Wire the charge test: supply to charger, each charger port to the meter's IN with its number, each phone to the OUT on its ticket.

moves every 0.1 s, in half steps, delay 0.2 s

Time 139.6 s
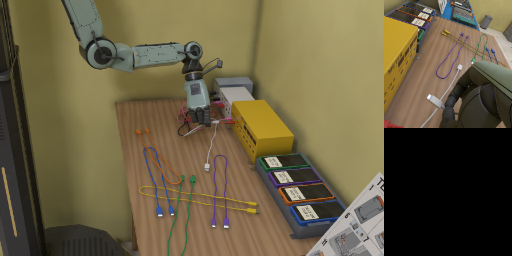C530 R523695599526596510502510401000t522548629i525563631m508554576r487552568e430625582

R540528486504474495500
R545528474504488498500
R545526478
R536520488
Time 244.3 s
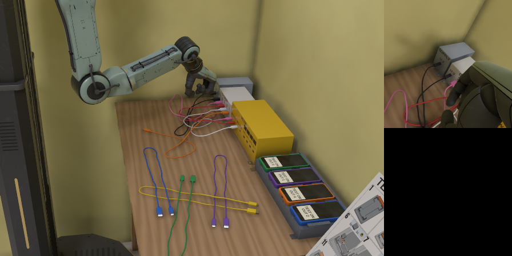C530 R509683631484598513575504566001t523542629i524571631m508552589r486548580e425643557

B490500500
hold
hold
hold
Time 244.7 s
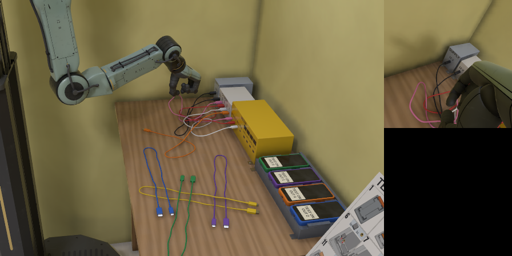C530 R496682628485598514575502566001t523542629i524571631m508552589r486548580e414643555

hold
hold
hold
hold
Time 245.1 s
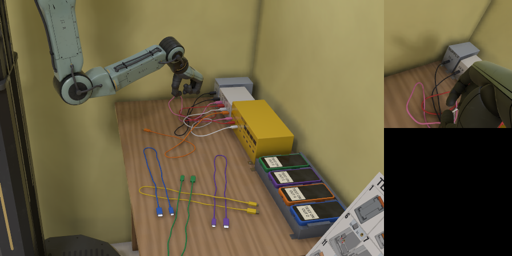C530 R498683629484598513575503566001t523542629i524571631m508552589r486548580e414643555

hold
hold
R486504487500492500500t500499500i500502500
R477512474500484500500
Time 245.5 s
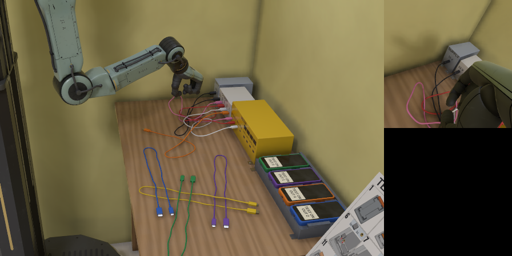C530 R498683629484598513575503566001t523542629i524571631m508552589r486548580e414643555

R465520460502476499500
R453526446502468499500
R441532436502460499500
R437534432500458500500
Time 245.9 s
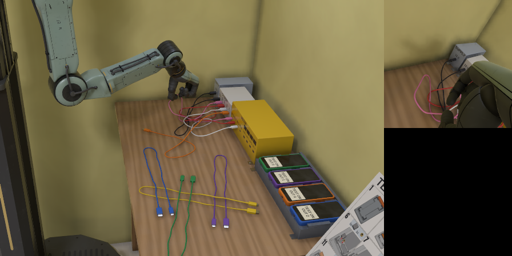C530 R493685624483598512567502574002t523541629i524573631m508552589r486548580e410644552

R441532436500460500500
R451530445500464500500
R462534457501472502500
R473540471499482503500
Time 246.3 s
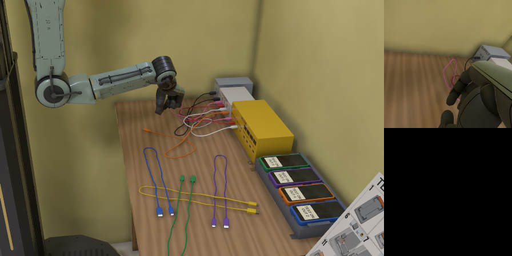C530 R478693608482598507538500592002t523541629i524573631m508552589r486548580e399643549

R487536484498490501500
R495528494
R499516498
R500504500
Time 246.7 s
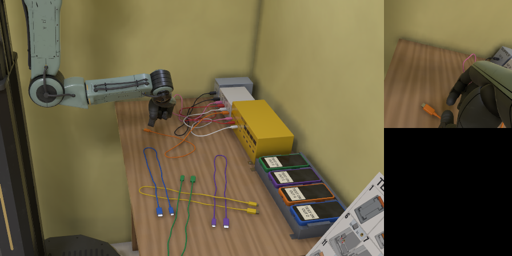C530 R473701602481598505527500596003t523541629i524573631m508552589r486548580e397643549

hold
hold
R496512505
R493524508
R493528508500502500500
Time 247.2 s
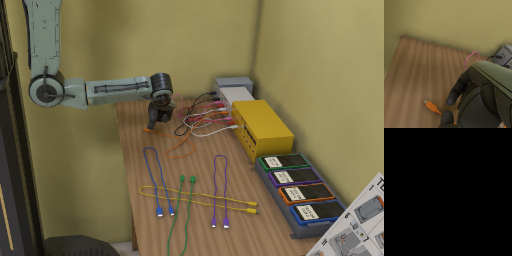C530 R473702602480598505527500596003t523541629i524573631m508552589r486548580e397643549

R496526505
R496522502
R498516501
R498510501
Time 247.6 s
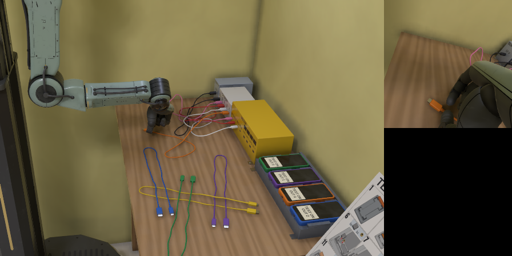C530 R472709603480598505528501596003t523541629i524573631m508552589r486548580e397643549

hold
hold
Rt500502500i500498500
Rt500505500i500495500
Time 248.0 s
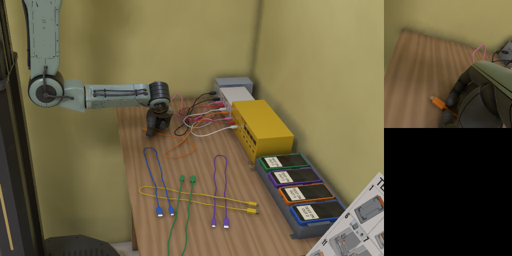C530 R471710604480598505528500596002t523541629i524573631m508552589r486548580e397643548

hold
Rt499504500i500495500
Rt500503500i501495500
Rt500503500i501495500
R500498500t500504500
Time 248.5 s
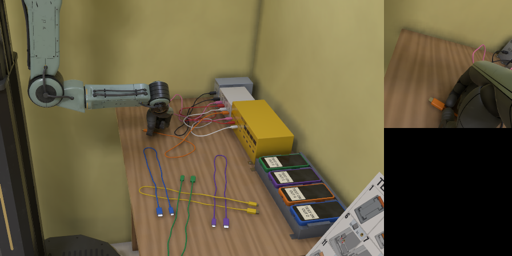C530 R471710604480598505528500596000t522546629i524568631m508552589r486548580e397643548

R500490500t500502498i500497498
R500478500t502510494i502490493m500500497r500500497
R500466500t503518489i504482488m500500496r500500496
R500462500t503519489i504482488m500500496
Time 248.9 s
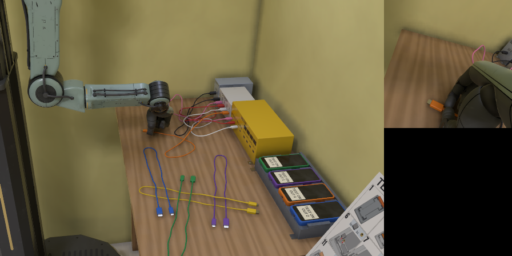C530 R471709604480598505528500596000t522548628i525564630m508552589r486548580e396643548

R500468500i503483489m500500496r500500497
R500476500m500500496r500500497
Rm500500496r500500497
Rm500500496r500501497
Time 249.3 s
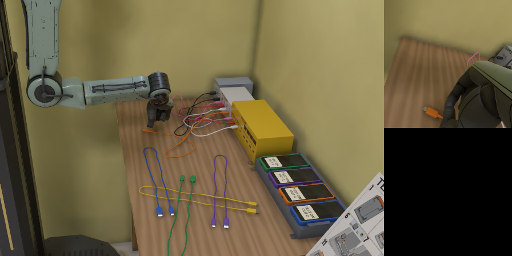C530 R471702604481598505528500596000t522549628i525562629m508552585r486549575e396643548

R500500500t503514491i503487492m500500496r500501497
Rt502510494i502491495m500500496r500501497
Rt502507495i502494496
Rt501503497i500498498m500500502r500500501
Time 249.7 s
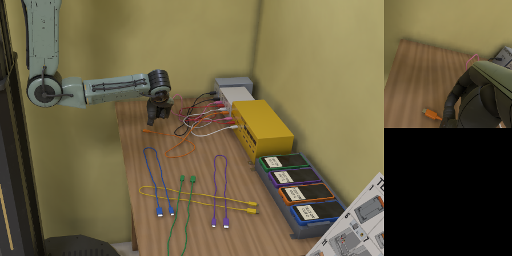C530 R471700604480598505528500596000t522549628i525562629m508552579r486549571e396643548

R500502500t500495499i497506500m500500507r500499506
R500504500t499490501i497511502m500500507r500500508
R500504500i498511502m500500508r500499507
R500508500500498500500i498506501m500500507r500499505
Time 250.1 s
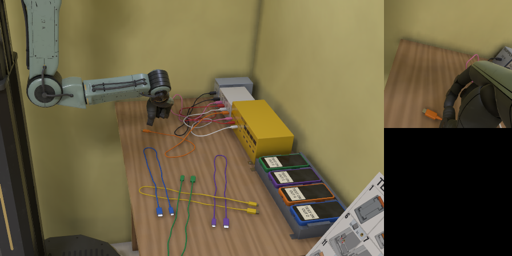C530 R471700604480598505528500596000t522548627i527564629m508552580r487549572e396643548

R499516498500496500500t500499500
R497524499500496500500i500499500r500500501
R497528499500494500500i500499500
R500528500i500499500
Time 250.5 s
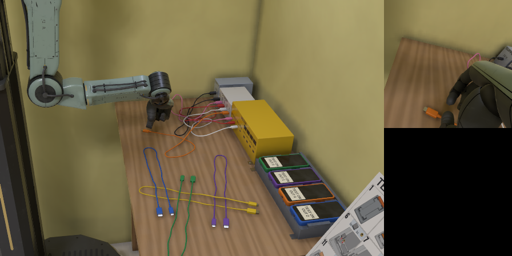C530 R471703603480598505526500597004t521540628i524573631m508552590r487548580e397643548

R500524500t501501501i500499500
R500516500
R500512500
Rt500501500i500499500
